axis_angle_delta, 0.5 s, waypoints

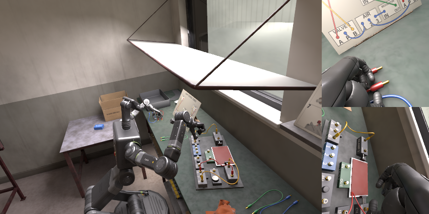R 482 -299 273, 19 -25 -95, 79 61 0, 14, tips 17 27 107, 17 67 108, 6 44 74, -10 40 66, -22 39 59. L 410 544 5, -9 -33 -94, -96 27 0, 13, tips 17 -27 107, 17 -67 108, 6 -44 74, -10 -40 66, -21 -39 59. Base. Camera 23 -1288 1025, 21 88 -42, 95 -29 -13

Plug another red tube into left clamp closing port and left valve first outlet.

right position: -0.1 -0.1 0.0; rotation: 0.99 0.14 -0.08 0.1; gripper: 1.4; thumb: 0.0 0.0 -0.1; index: 0.0 0.0 0.0; middle: 0.0 0.0 0.1; ring: 0.0 0.0 -0.1; little: 0.0 0.0 0.0
left position: -0.6 0.1 -0.8; gripper: 1.2; thumb: 0.0 -0.1 0.0; index: 0.0 0.1 0.1; middle: 0.0 0.0 0.0; ring: 0.0 0.0 -0.1; little: -0.1 0.0 -0.1
base: 0.0 0.0 0.0
